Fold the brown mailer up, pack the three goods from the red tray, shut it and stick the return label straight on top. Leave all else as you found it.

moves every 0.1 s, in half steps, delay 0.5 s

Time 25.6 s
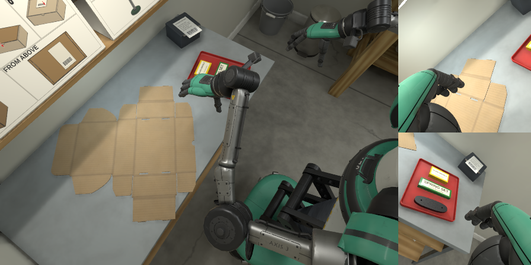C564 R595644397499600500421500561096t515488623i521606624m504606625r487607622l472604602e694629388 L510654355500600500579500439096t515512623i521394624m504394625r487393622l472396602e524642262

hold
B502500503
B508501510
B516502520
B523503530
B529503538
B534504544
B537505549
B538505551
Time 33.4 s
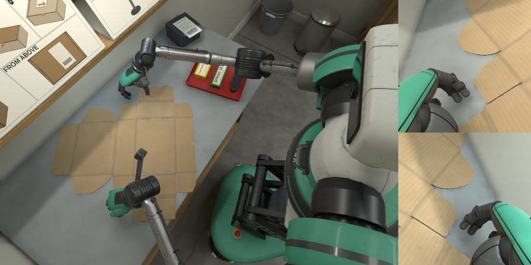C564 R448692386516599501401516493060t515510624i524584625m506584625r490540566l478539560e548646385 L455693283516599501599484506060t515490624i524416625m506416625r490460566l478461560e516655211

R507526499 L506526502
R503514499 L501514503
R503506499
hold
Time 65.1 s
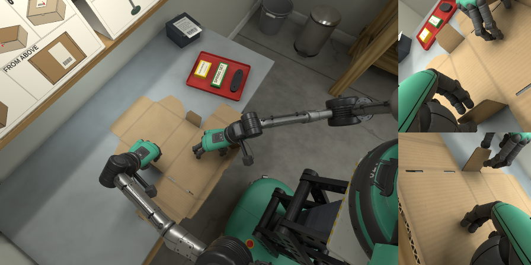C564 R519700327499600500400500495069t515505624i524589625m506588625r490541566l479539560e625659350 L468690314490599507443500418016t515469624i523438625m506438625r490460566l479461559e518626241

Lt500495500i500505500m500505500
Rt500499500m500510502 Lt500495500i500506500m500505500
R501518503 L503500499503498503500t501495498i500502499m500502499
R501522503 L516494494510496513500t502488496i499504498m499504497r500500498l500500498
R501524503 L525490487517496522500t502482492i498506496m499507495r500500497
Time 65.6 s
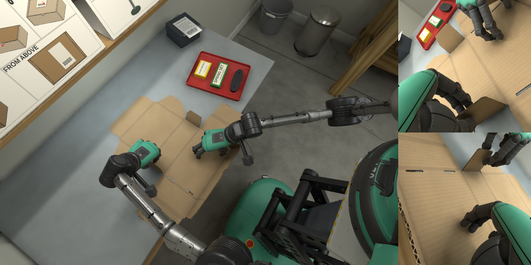C564 R519700327500600500400500495069t515505624i524589625m506589625r490541566l479539560e625659350 L468690314490599507443500418005t515463625i523443626m506443625r490460566l479461559e518626241

R503526503m500511501 L531488483522496526500t503482493i498507497l501500497e514522382
Rm500512501 L534492482523494527500i498508497m500509496r500500497
L536494480522496526500r500500497l501499498
Rt501501500m499513502 L537498479522498526500i499508497r500500497l500500498
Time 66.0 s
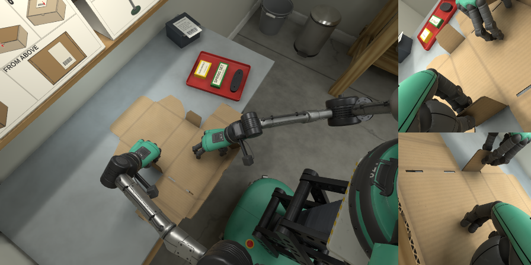C564 R519700327499600500400499495069t515505624i524589625m506588625r490541566l479539560e625659350 L468690314487599509443500418000t514461625i524446626m506446626r490460566l479461559e518627239

Rm499513502 L539504479520498524500r500500497l500500498
L540510478521496522500
Rm498513502 L537516483524490516500r500499497l500499498
Rt501502501m498513502 L535522489524482510500
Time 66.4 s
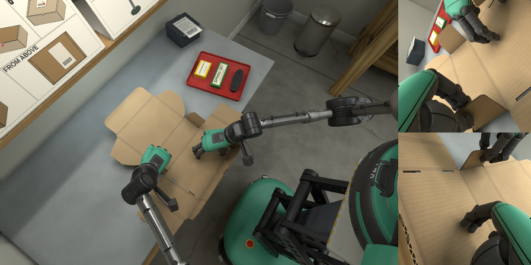C564 R519700326499600500400499494071t514503624i524589625m507588625r490541566l479539560e625659350 L474687311467592523447502415000t514459624i523446625m507446625r490460562l479461556e520632217

Rt502502501m498513502 L535526495522476498500t507483494l500499498
L534530497519474486500t509483494m498510495r499499499
Rm498513501 L524528499510476476500
L518528503502478468500
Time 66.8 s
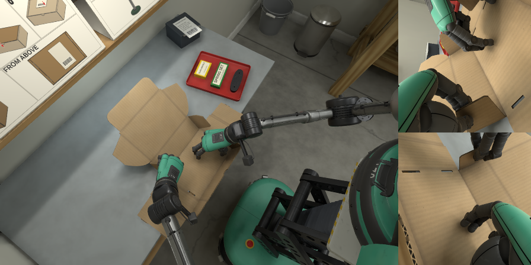C564 R519700326499600500400499494071t514503624i524589625m507589625r490541566l479539560e625659350 L480686307450579535449506414000t512459624i524447625m507446625r491460559l479460554e526633200

L510528506495480465500t512484494r500498499l500499499
R500526504m499507501 L505530509489482465500
Rt501505500i499497500m500499500l500500499 L499530508484486465500t513484494i497510496m500511494
Rt501510500i499495500m500495500r500500497l500500497 L497532507482490466500
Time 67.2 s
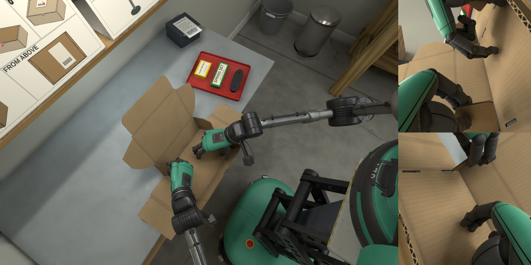C564 R519699326499600500400499494071t514504625i524589625m506590625r490541566l479539560e625659350 L487688306445574538464521409000t510458623i524447625m506445626r490459557l478459552e533635192

Rt501511500i500495500m500494500 L495532507480506476500t512485495i497513495
R500526504500502496500t501509500i500497500r500500497l501500497 L495530507478522491500
Rt501507500i500498500m500496500r500500497l501501498 L495524507478530500500t505485494m500508496
Rt500505500i500499500l500501498 L495524507478532502500t501484494m500505498
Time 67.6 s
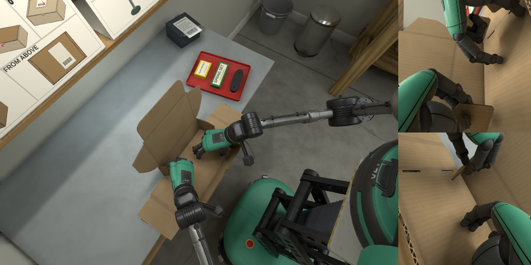C564 R519700326499600500400500494071t515504625i524589625m506591625r490541566l479539560e625659350 L489691307458586529482524404000t510457623i524444626m505445626r490457556l478458551e535640194

Rt500504500i500501500m500498500r500501498 L495526507476534501500
Rt501503501m500498501r500501500 L495530507477534499500t498483493i498511496
Rt501502500r500500501l500500501 L495536507477528499500
Rm500499501r500500502 L495540507479520498500
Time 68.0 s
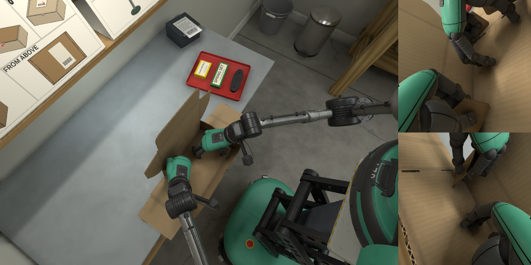C564 R519700326500600500400500495069t515504624i524587625m507590624r490540562l479539556e624659350 L490693308469593519478513403000t519459624i524444626m506449623r490457556l478458550e531640200

Rt501501500i500501500l500499502 L495550507480510496500
Rr500500502 L495552507481504494500
Rl501500502 L496542505
Rr500500502
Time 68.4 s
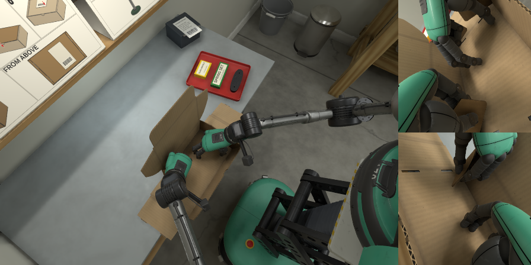C564 R519700326500600500400500495069t514505624i524587625m507590624r490541560l479540555e624659350 L490694309471595513457499410000t521459624i523443626m506452622r490457556l479458550e527638207

L496538500493500495500
hold
hold
Lt496479491i499512495m500502499l500500502
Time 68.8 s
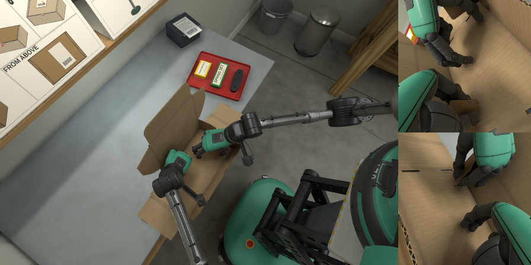C564 R519700326500600500400500495069t515505624i524588625m507590624r490541563l478539557e624659350 L489697309471596505452490413000t522459624i523444626m506453622r490457555l479458549e525638214

Lt497469485i497518493m499507496
Rr500499501l500499501 Lt498466482i497519491m499508495
R500520504
R500498504
R500468504 Li493516493
R498428504t500499500i500501500r500500501l500500501
R500408504498502499500t500503500i500496500m500497500
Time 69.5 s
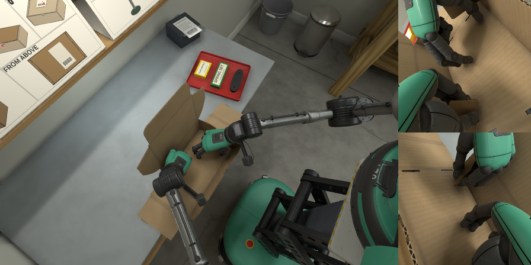C564 R519700326500600501400500495069t515505624i524588625m507590625r490541564l479540558e624659350 L489697309471596505452490413000t523459624i523444626m506455621r490456555l479458549e525638214

R512414512498506504500t500509500i500490500m500492500
R523432523499510508500t500512500i500487500m500488500 L498536499i497518492
R534458532498518514500t500503500i500498500m500498500
R540480538496524520500t500514499i499494500m500494499r500500498l500501498
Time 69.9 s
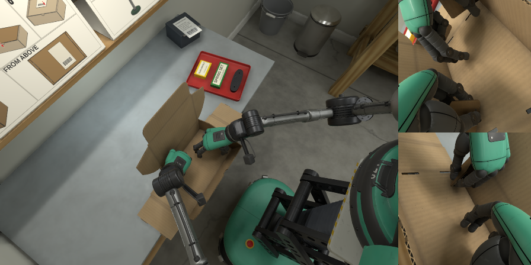C564 R520695327501600500400501495068t515506624i524588625m507589625r490540565l479539559e624659351 L489697310471596505452490413000t525460624i524446625m505458619r490456556l479458550e525638214

R547494543497526523500t500502500i500497500m500496500r499500500l501500500
R549500544497528523500t500502500
R549502544497528523500t500508498i500495499m500495499r500501500l501500500
R551502545497528523500t500499500i500500501m500499500r501500500l499500500
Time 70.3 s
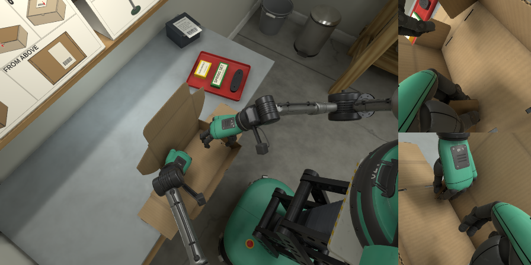C564 R524677329496600500400496501049t515515624i524578625m507580625r490540566l479539560e625657354 L489697310471596504451489413000t524459624i522446625m505457619r490456556l479459549e525638215

R551506545497528523500i500501500l499500500
R547510543499528523500r500500501l500500501e596486477
R543514542498528525500l501500500e590486466
R540518538498528525500e582490448
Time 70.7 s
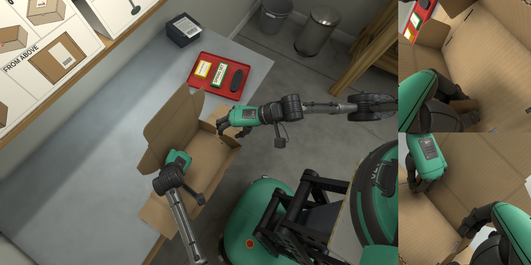C564 R535675337478598500404479520041t515519624i524575625m506576625r490540566l479539560e644659355 L489697310471596504451489413000t524459624i522446625m505458619r490456555l479459549e525638215

R539524536497528523500e574494427
R537526535497528523500
R537530535499528523500
R537532535499528523500
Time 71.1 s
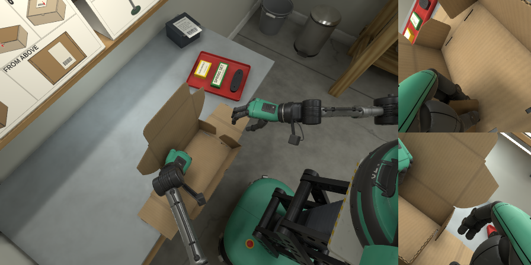C564 R545675346461592504416463539041t515519624i524575625m507575625r490540566l478539560e664658351 L489697310471596504451489413000t524459624i522446625m505457619r490456555l479459549e525638215

R538534533499528523500
R537532531498526521500e503492363
R522524520499518513500e495492413
Re495498465
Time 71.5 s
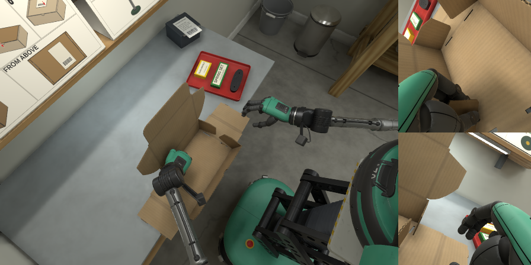C564 R554679353447584511433450555041t515518624i524575625m507575625r490540566l479539560e680655338 L489697310471596504451489413000t524459624i522446625m505457619r490456555l479459549e525638215

hold
R494504504
hold
hold
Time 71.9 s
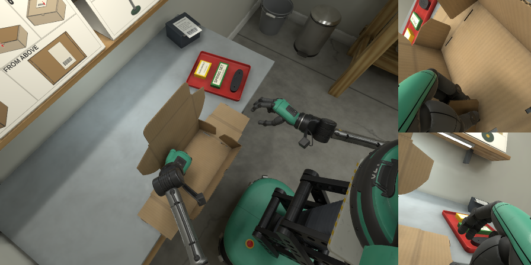C564 R562684359436574521453441566042t515518624i524575625m507575625r490540566l479539560e685654311 L489697310471595505451489413000t524459624i522446625m505458619r490456555l479459549e525638215

R492504503
hold
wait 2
R501526507501504503500t500502500m500499500e486500466
R506552511501508507500t500501500e467500428
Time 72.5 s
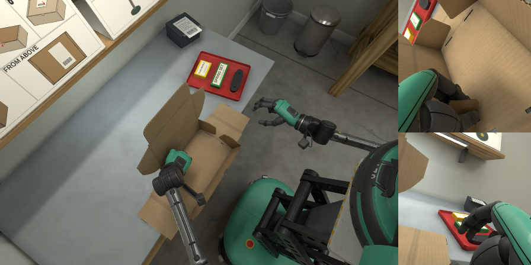C564 R563685359436573522455441567042t515518624i524575625m507575625r490540566l479539560e685654306 L489697310471595504451489413000t524459624i522446625m505457619r490456555l479459549e525638215

R506562507500508506500t500504500i500499500m500498500r500500499e489504485
R503554503500506504500t500501500m500499500e516506556
R500546511503506508500e518508581
R484542522502508510500t500499500m500501500e491516563
R465536531502508510500t500499500e467526547
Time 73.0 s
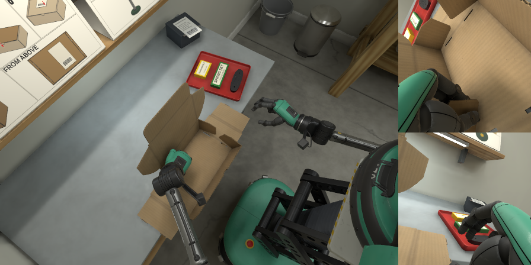C564 R563686360435573523456440567041t515519624i524575625m507575625r490540566l479539560e683654304 L489697310471595504451489413000t524459624i522446625m505457619r490456555l479459549e525638215

R452522536501504507500r500500501e454530526
R450504538e457526510
R464472524e479512504
R484446508e503498497
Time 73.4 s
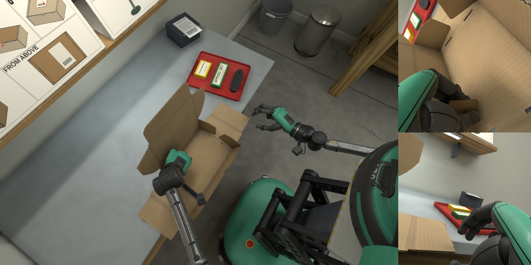C564 R565698361433569527463437568038t515521624i524574625m506573625r490540566l479539559e683655309 L489697310471595504451489413000t524459624i522446625m505457619r490456555l479459549e525638215

R491432496e514492502
R488430488i500501500e511494505
R482432482495504496500i500499500m500499500e501500498
R478436480490506494500i500500501e491504496
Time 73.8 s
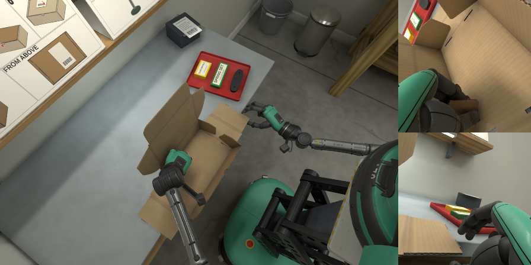C564 R557702368430564531469434568039t515520624i524574625m507574625r490540566l479539559e675661316 L489697310471595505451489413000t524459624i522446625m505457619r490456555l479459549e525638214

R474446480482504492500e484508508
R474458480474500489500
R474470480469498485500
R474478480468496484500t500499500i500500499m500501500
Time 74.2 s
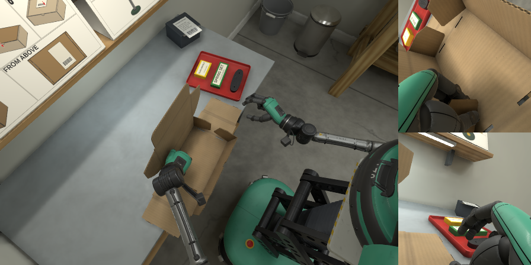C564 R554688367430565531469434568039t515520624i524574625m507574625r490540566l479539559e677660316 L489698310471596504451489413000t524458624i522445626m505458619r490456556l479458550e525638215

R475484481470490483500
R477490482473484482500
R478494484473482482500
R480496485475482481500t500497500i500503500m500503500
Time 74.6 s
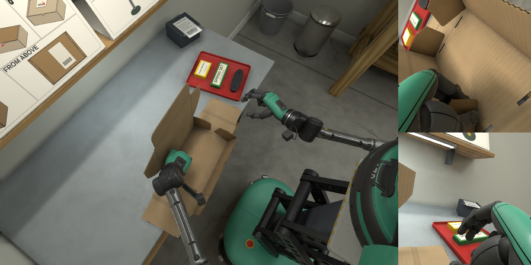C564 R550676362435572524468445577039t515520624i524574626m506573625r490540566l479539559e674661318 L489698310471596504451489413000t524458624i522445626m505458619r490456556l479458550e525638215

R483498484481478483500i500504500m500504500
R484498482486472486500t500497500
R485500483494468489500
R485502483501466492500
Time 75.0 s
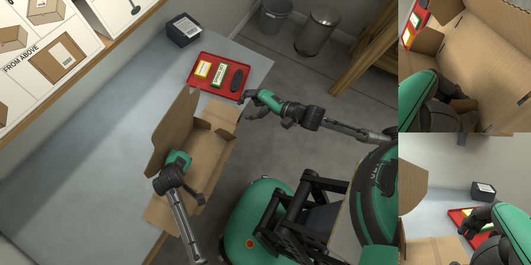C564 R547673357443582504457466584040t515519624i524574625m507574625r490540566l479539559e667664327 L489698310471596505451489413000t524458624i522445626m505458619r490456556l479458550e525638215

R488502482502466494500
R488500478504466495500t500497500i500502500m500502500
R488500462510476498500i500503500m500503500
R489500448515484500500m500502500
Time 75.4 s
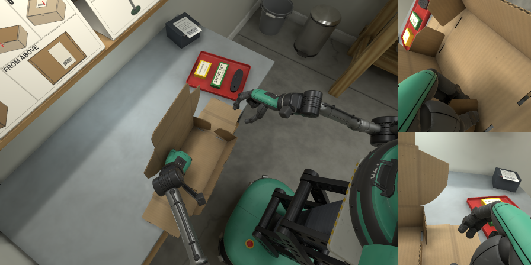C564 R544672353454588484441484579046t515517624i524577625m507578625r490540566l479539559e661664336 L489698310471596505451489413000t524458624i522445626m505458619r490456556l479458550e525638215

R489502437518482503500t500496500i500504500m500504500
R489506437521476507500t500498500i500502500m500502500e505498504
R491510453518480508500t500495500i500504500m500504500e510496502
R493512471514488508500t500498500i500502500m500502500e514500493
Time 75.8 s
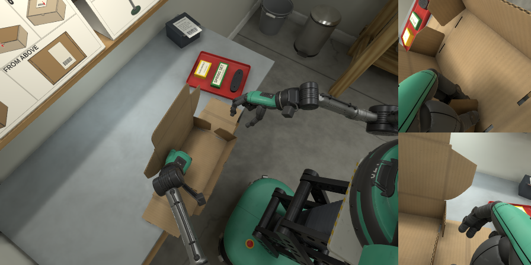C564 R543672348464590476423486562048t515515624i524578625m507579625r490540566l479539559e660662345 L489698310471596505451489413000t524458624i522445626m505458619r490456556l479458550e525638215

R494512478511494509500t500495500i500504500m500504500e514502486
R494514478513496510500t500498500i500502500m500502500
R494516482515496511500t500495500i500505500m500505500
R494518489519498512500t500498500i500502500m500502500
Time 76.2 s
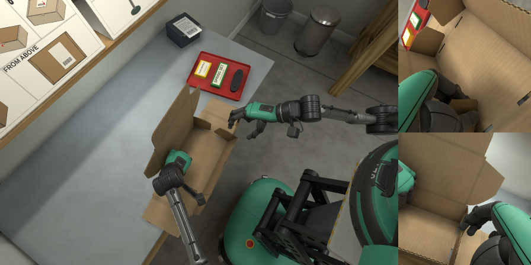C564 R542672335465592483415477547056t515511624i524582625m507583625r490540566l479539559e659662345 L489698310471596505451489413000t524458624i522445626m505458619r490456556l479458550e525638215

R495520491519498512500t500495500i500505500m500505500
R494522493518498514500t501498500i500502500m500502500
R492526494518498520500t501496500i500504500m500504500
R491528496518496525500t501500500i500499500m499500500
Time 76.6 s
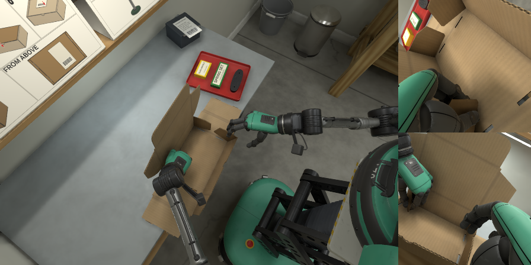C564 R541674329460591491414466539064t515507624i524586625m507586625r490540566l479539559e662662343 L489698310471596505451489413000t524458624i522445626m505458619r490456556l479458550e525638215

R489520500514494519500i500499500
R488512504508494512500t500503500i500496500m500497500
R484508506505494509500t500504500m500498500r500500499
R484508506503494508500t500513500i499493500m500494499r500500498l500500498
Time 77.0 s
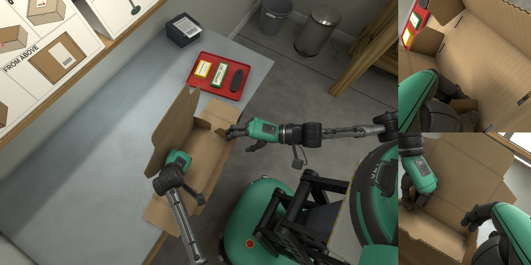C564 R540678327451587502417453531073t515503624i524591625m507591625r490540566l479539559e666662338 L489698310471596505451489413000t524458624i522445626m505458619r490456556l479458550e525638215

R484506506501490507500t499504500i500496500m500496500r499500500l500500501
R486506507500484504500t500507500i500495500m500496500r499500500l500501500
R485506509499482502500t501516498i500490500m500491499r500500498l500501498
R484506508498482499500t500503500i500496500m500496500r501500500l501500500
